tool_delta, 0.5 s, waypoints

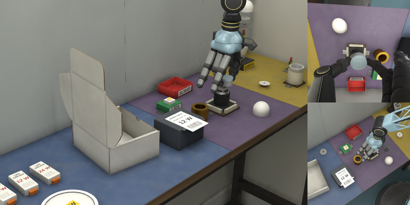R 258 690 1623, -1 100 0, -70 0 -72, 39, tips 0 -33 175, 30 106 171, 0 29 178, -30 104 173. Camera 820, 1 44 90, 100 -1 0

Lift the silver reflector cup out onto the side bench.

R562533561500500500485t500509498i500493503m500485496r500504497
